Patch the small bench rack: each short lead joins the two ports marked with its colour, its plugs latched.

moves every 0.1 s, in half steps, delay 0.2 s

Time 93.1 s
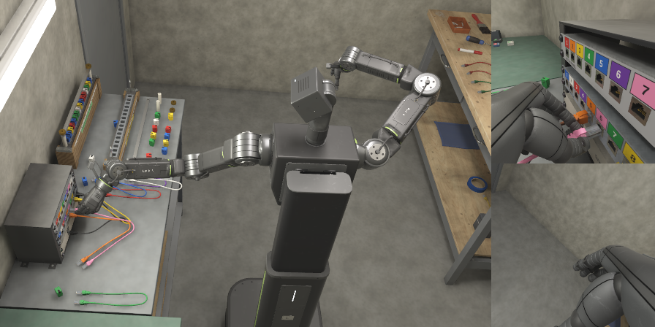C546 R617807678500600500497500600080t513490603i518589604m503590605r489590602l476588586e681762611 L382870541434575497505508600003t514472604i513451605m505462552r492464547l482465542e484851586

L486496497
L486496497
L486498499
L492498498
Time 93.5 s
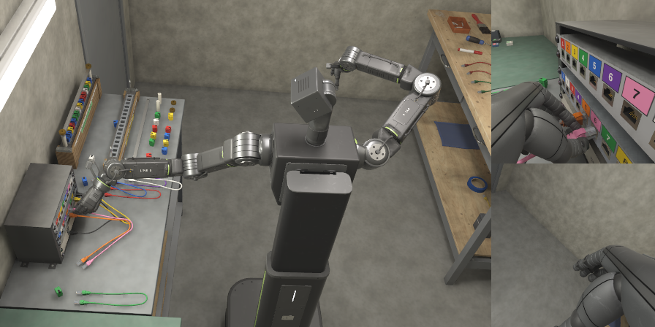C546 R617807678500600500497500600080t513490603i518589604m503590605r489590602l476588586e681762611 L380870541434575497505508600003t513472604i513451606m505462552r492464547l482465542e483850585

L502498498
L506500498
hold
hold
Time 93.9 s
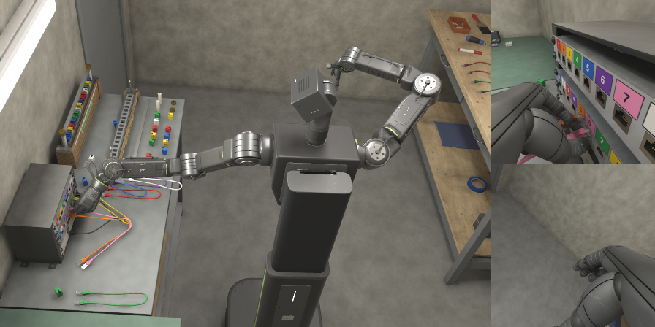C546 R617808678500600500497500600080t513490603i518589604m503590605r489590602l476588586e681762611 L379870541434575497505508600003t513472604i513451605m505462552r492464547l482465542e481849584

hold
L510494497t499491498i501509497
L516486497t500497499i501503499
L526474495t500501500i500499500
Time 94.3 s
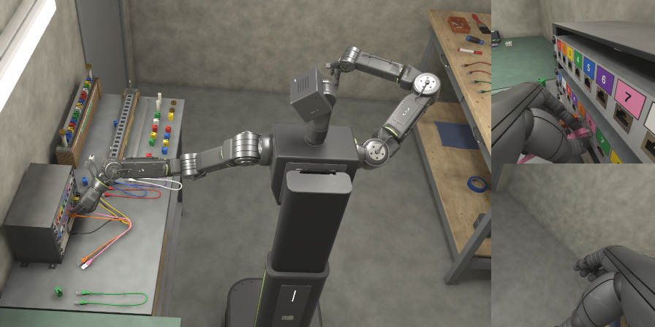C546 R617807678500600500497500600080t513490603i518589604m503590605r489590602l476588586e681762611 L379870541434575497505508600003t514472604i513451605m505462552r492464547l482465542e482849585

L536466490i500499500e519510509
L538466468t500502500i500498500
L539478444502498502500t499504500i499494500m500501504r500502502l500501503
L540492414504496502500t499503500m500501503r500501503
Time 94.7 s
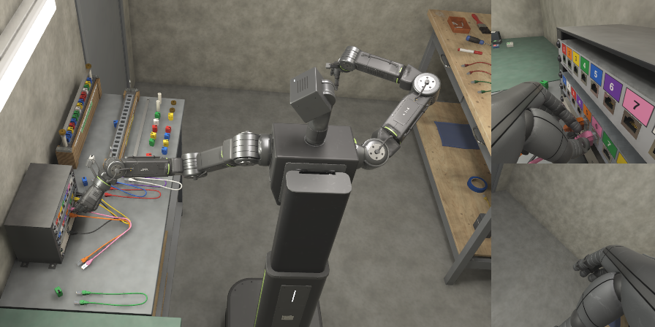C546 R617807678500600500497500600080t513490603i518589604m503590605r489590602l476588586e681762611 L382867541434575497505508600004t514473604i513451605m505462552r492464547l482465542e484850586

L542508394m500501506r500502506l501501505
L548522381504496502500m500500503r500500504l501501503
L551534375504496502500r500500502l500500501
L551542375504494502500m500500502r500500502l500500501
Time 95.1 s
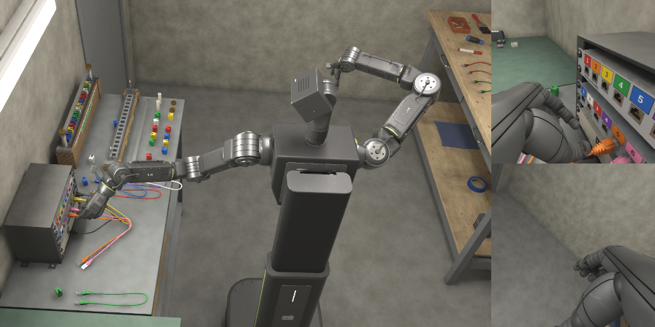C546 R617807678500600500497500600080t513490603i518589604m503590605r489590602l476588586e681762611 L388865530434575498504506600009t513476604i513445605m505463556r492465550l482466546e485853583

L551546373l500501502e515530435
L551548373504494502500e516530429
L551550373m500500502r500500502l500500501
L551550373504494502500l500500501
